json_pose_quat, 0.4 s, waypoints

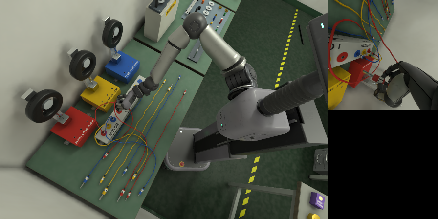R 596 -95 165, 89 -13 -44, 15 99 2, 5, tips 14 26 91, 16 48 93, 5 38 53, -8 36 47. Base. Camera 474 205 891, -15 -36 -92, -99 -2 17
{"arm": {"position": [0.596, -0.095, 0.165], "rotation": [0.527, 0.071, 0.847, -0.031], "gripper": 0.005, "thumb": [0.014, 0.026, 0.091], "index": [0.016, 0.048, 0.093], "middle": [0.005, 0.038, 0.053], "ring": [-0.008, 0.036, 0.047]}, "base": [0.000, 0.000, 0.000]}

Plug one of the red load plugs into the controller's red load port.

{"arm": {"position": [0.596, -0.095, 0.147], "rotation": [0.520, 0.076, 0.851, -0.022], "gripper": 0.000, "thumb": [0.015, 0.030, 0.089], "index": [0.017, 0.043, 0.090], "ring": [-0.008, 0.037, 0.047]}}
